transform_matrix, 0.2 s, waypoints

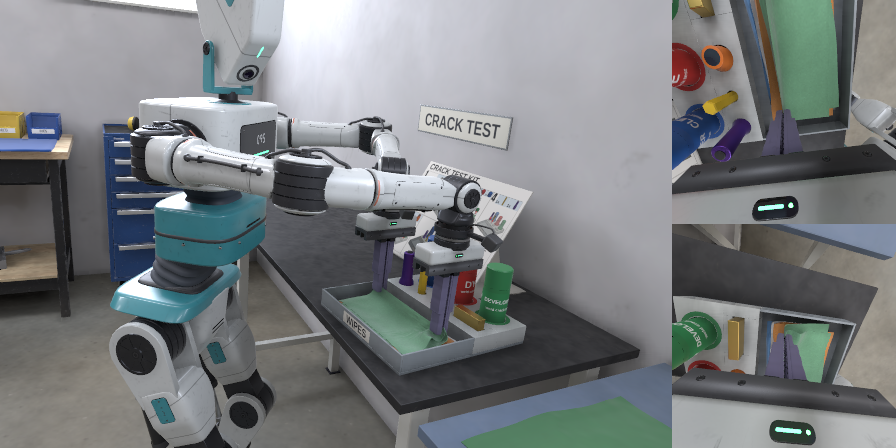R 579 -145 50, -1 0 -100, -74 -67 1, 3. L 441 7 50, 0 0 -100, -74 -67 0, 2. Base. Camera 555 -1044 489, -20 94 -28, 97 23 8
right matrix: 0.671 -0.742 -0.005 0.579 -0.742 -0.671 -0.004 -0.145 -0.001 0.006 -1.000 0.050; gripper: 0.003
left matrix: 0.671 -0.742 -0.001 0.441 -0.742 -0.671 0.000 0.007 -0.001 0.001 -1.000 0.050; gripper: 0.002
base: 0.000 0.000 0.000

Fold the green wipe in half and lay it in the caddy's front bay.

right matrix: 0.672 -0.741 0.001 0.584 -0.741 -0.672 -0.004 -0.141 0.003 0.002 -1.000 0.040; gripper: 0.002
left matrix: 0.671 -0.741 0.001 0.446 -0.741 -0.671 0.001 0.012 0.000 -0.001 -1.000 0.040
